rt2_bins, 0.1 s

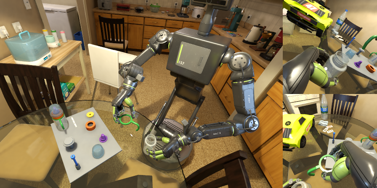R 552 -89 207, 20 52 -83, 89 -46 -7, 36, tips 15 11 124, 15 79 125, 6 45 63, -10 43 56, -22 42 51. L 503 44 59, 24 -88 -42, -97 -26 -1, 54, tips 16 -12 124, 21 -81 125, 4 -81 125, -13 -78 121, -28 -77 109. Base. Camera 855 182 693, -65 -42 -64, -60 80 8

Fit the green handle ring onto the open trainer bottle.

0 120 144 128 129 129 136 200 128 128 128 128 128 128 128 128 128 128 128 128 128 128 128 128 128 128 128 128 128 150 128 128 128 128 128 128 128 128 128 128 128 128 128 128 128 128 128 128
